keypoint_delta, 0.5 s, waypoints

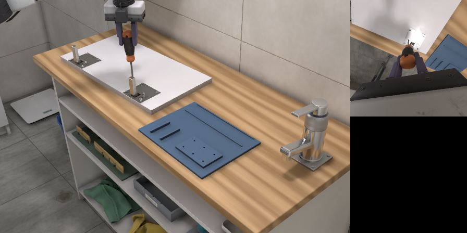R -164 579 1242, 0 100 0, 98 0 -18, 31. Camera 778, -2 57 82, 100 4 0

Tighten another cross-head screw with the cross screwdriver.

R497501503534500529467500471
